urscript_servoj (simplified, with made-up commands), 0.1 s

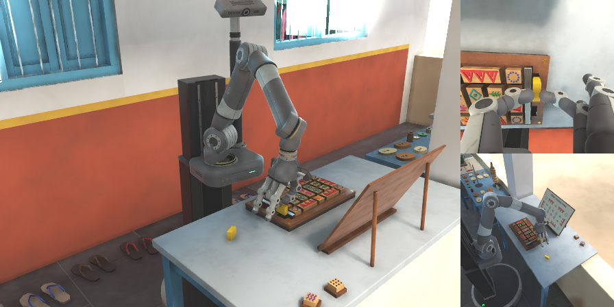R joints -32 20 -40 108 -9 70 50, 541 -34 953, -4 -7 -100, 17 -98 6, 7, tips 0 -17 158, 30 96 176, 0 14 161, -30 96 176. Torso joints 668. Base. Camera 1573 -843 1652, -80 47 -36, 51 86 -2
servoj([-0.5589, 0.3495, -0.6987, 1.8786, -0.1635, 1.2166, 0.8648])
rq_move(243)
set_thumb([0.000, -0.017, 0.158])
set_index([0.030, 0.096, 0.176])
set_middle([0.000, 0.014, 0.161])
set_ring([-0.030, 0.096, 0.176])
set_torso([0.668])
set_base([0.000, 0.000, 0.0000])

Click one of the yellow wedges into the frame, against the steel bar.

servoj([-0.5424, 0.4148, -0.6860, 1.8285, -0.1798, 1.2872, 0.8391])
rq_move(255)
set_thumb([0.000, -0.007, 0.152])
set_index([0.030, 0.095, 0.176])
set_middle([0.000, -0.002, 0.151])
set_base([0.000, 0.000, -0.0002])
